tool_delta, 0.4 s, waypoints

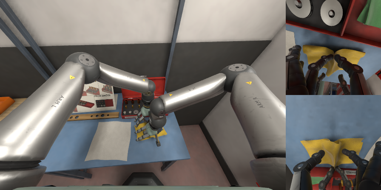R 59 616 264, -4 99 17, -97 1 -25, 46, tips 0 -32 145, 23 103 129, 0 31 147, -23 101 131. L 36 620 353, 3 99 -16, 97 1 25, 0, tips 0 11 146, 23 -88 140, 0 -6 148, -23 -88 140. Base. Head 0 45. Camera 669, 0 71 70, 100 0 0

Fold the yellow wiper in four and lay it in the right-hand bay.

R500500521500500500501t500500500i500500501m500500500r500502498 Lt500493497i500500501m500509496r500500500 B500500500
